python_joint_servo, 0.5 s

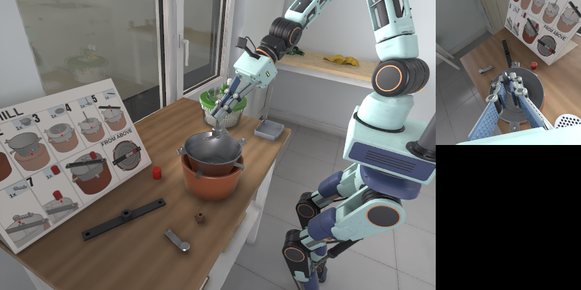R joints 37 32 73 129 132 -3 8, 440 332 248, 32 65 -69, 89 -45 -1, 8. Torso joints 378. Base. Camera 176 896 547, 35 -76 -55, -88 -46 8
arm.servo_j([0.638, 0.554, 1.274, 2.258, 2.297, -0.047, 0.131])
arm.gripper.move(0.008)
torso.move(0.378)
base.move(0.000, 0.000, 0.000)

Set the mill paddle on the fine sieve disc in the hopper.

arm.servo_j([0.213, 0.535, 0.765, 2.269, 2.387, 0.222, 0.052])
arm.gripper.move(0.000)
